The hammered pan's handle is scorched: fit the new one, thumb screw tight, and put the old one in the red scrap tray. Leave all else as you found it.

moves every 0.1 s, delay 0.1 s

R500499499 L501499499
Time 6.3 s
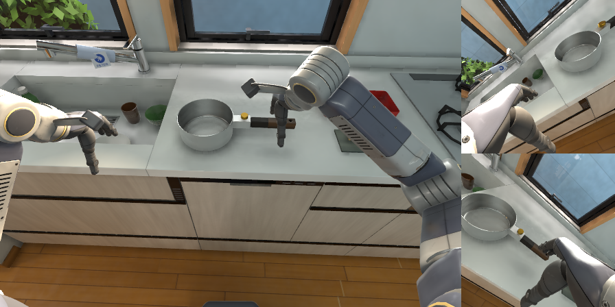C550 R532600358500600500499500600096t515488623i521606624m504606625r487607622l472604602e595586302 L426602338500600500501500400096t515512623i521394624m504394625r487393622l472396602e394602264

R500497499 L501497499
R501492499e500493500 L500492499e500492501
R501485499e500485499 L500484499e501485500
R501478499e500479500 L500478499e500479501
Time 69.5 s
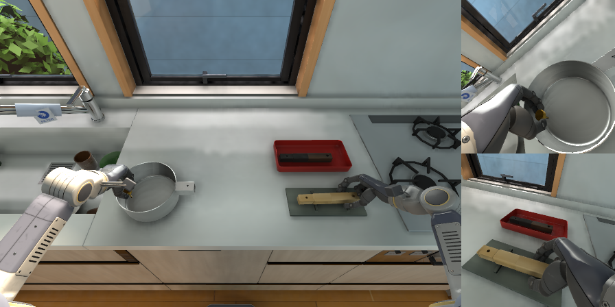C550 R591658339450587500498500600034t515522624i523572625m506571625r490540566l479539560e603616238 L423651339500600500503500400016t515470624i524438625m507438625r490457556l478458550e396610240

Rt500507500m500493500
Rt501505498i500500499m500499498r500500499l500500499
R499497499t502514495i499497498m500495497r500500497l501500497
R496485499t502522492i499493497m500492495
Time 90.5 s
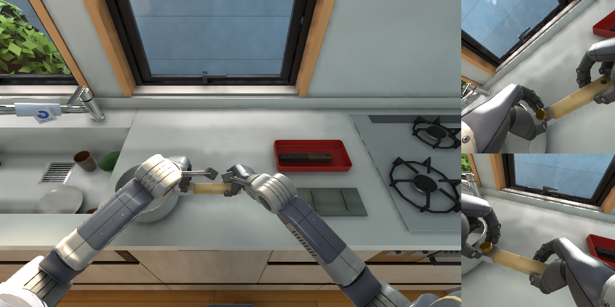C550 R499651342452587501502499600023t515528624i523566625m506566625r490543556l478542551e576629260 L468644342500600500507500400020t515471624i524435625m507436626r490460566l479461559e413618267

L500499499500502500500t501494498i499503499m499503498r500500499
L500499499500503500500t501488496i499505498m499506497r500500497l500500497
L500500499500509500500t501486496i499506498m499507497l501500497
L500499499500517500500i499507498r500500497
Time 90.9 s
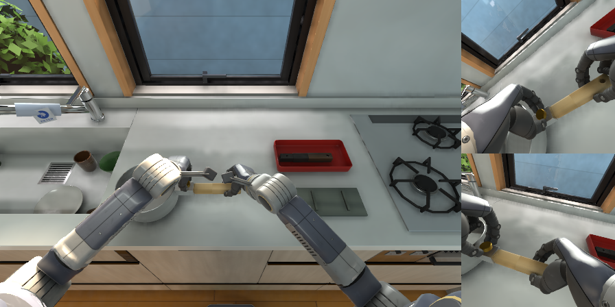C550 R499651342452587501502499600023t515528624i523566625m506566625r490543556l478542551e576629260 L468644342500600500504500400018t515469624i524436625m506437625r490460565l479461559e412618266

L500499499500529500500t501487496m500506498r500500497l501499497
L500500499499543500500i499508498e468474501
L500500499499550500500t501485496m500507498r500500497
L500500499500550499500t500483494i499509497m500508497r500500497l500500498
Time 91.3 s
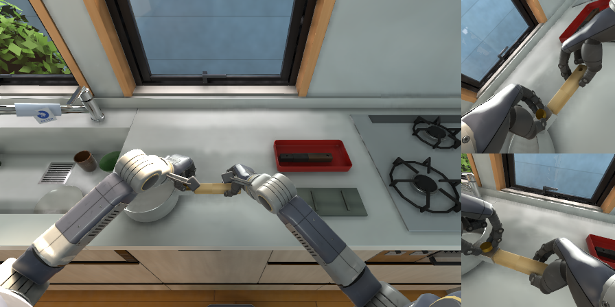C550 R499651342452587501502499600023t515528624i523566625m506566625r490543556l478542551e576629260 L468644342500600499461499408016t516468624i524436625m506438624r490460561l479460555e403612265

L500499500500549499500t500481494i498510497l500500498
L500499500500549500500t500482494r500499497
L500499499500550500500l500499499
L501499499499553499500l500499499
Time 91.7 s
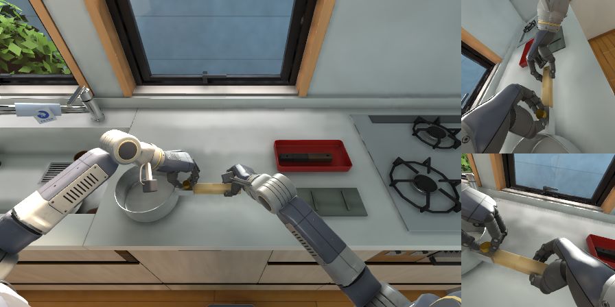C550 R499651342452588501502499600023t515528624i523566625m506566625r490543556l478542551e576629260 L468644342499600500408499460016t515468624i524436625m506438625r491460558l479460553e396599274

L501499499499557500500
L501499499500559500500r499499499l500499499e532477549
L502499499500559500500
L502499499500558500500
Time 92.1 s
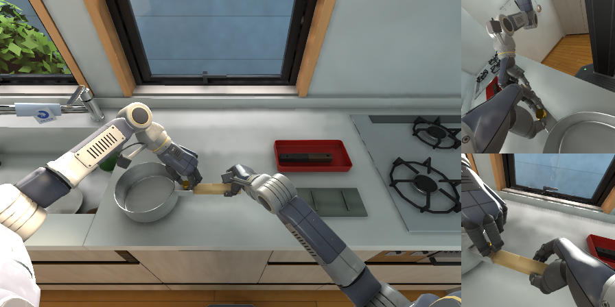C550 R499651342452588501502499600023t515528624i523566625m506566625r490543556l478542551e576629259 L468644342499600499410500543016t515468624i523436625m506438625r490459557l479459552e406591293

L501499498500558500500r500498499e543478535
L501499498500558500500
L501499499500558500500e538480521
L500498499500542500500
